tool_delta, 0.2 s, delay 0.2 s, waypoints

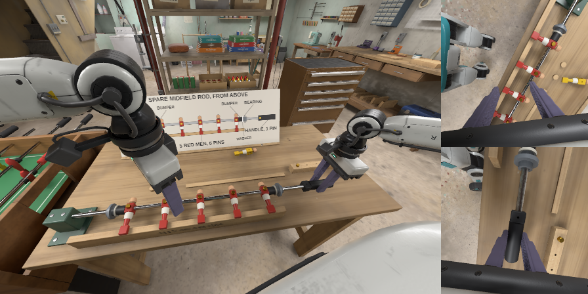R 351 457 305, -2 100 0, -14 0 99, 29. L -122 318 177, 0 100 0, -69 0 72, 70. Base. Head -22 42. Camera 1357, 0 67 74, 100 0 0

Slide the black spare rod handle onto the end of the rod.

R503500500500499500521 L500500500 B500500500 E501500
